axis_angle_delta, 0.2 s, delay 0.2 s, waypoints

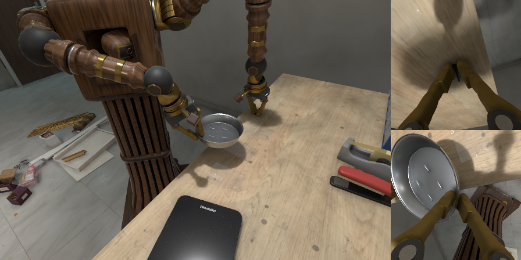R 416 252 96, -8 41 -91, 16 -89 -42, 4. L 221 520 15, -11 17 -98, -83 -56 0, 8. Camera 916 208 499, -79 6 -61, 12 99 -6

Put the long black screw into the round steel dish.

right position: 0.0 0.0 0.0; rotation: -0.90 -0.08 -0.44 0.7; gripper: 0.0
left position: 0.2 -0.2 -0.1; rotation: -0.58 0.49 0.65 0.6
